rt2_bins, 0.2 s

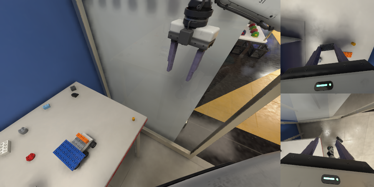R 449 -259 308, 0 0 -100, -87 -50 0, 76. L 166 699 53, 0 0 -100, 56 83 0, 57. Base. Head -15 47. Camera 147 -20 566, 66 -18 -73, -26 -97 0

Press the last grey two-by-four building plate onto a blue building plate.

0 128 128 128 128 128 128 104 150 116 141 128 127 125 162 128 128 128 128 128
